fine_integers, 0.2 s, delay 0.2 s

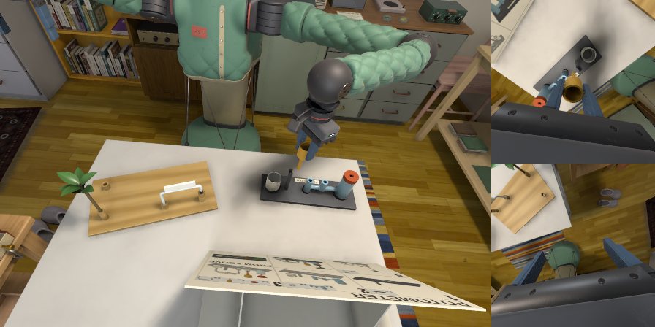R 655 -312 402, 0 0 -100, 0 -100 0, 110. L 720 377 203, 1 0 -100, -80 -60 0, 33. Camera 1210 258 713, -63 -4 -77, -14 99 6
65484,-31247,40182,-31392,-2,-27,11000,71959,37677,20279,28117,-13977,104,3290

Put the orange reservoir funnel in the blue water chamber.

65419,-31205,40207,-31405,1,-15,11000,70867,45663,17269,27281,-15591,68,2926
